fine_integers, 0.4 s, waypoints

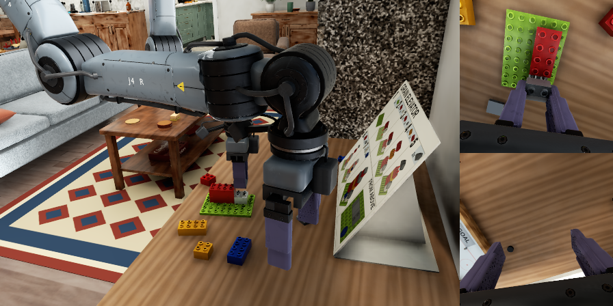R 601 -240 958, 0 0 -100, 0 100 0, 94. L 336 84 820, 0 0 -100, -35 94 0, 30. Base. Camera 743 -628 1266, -48 78 -41, 86 50 -5
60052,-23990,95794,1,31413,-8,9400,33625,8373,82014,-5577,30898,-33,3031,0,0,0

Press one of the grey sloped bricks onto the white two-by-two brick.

60051,-23977,95793,0,31414,-6,9400,33445,8411,80406,-5568,30904,-29,0,6,-3,0
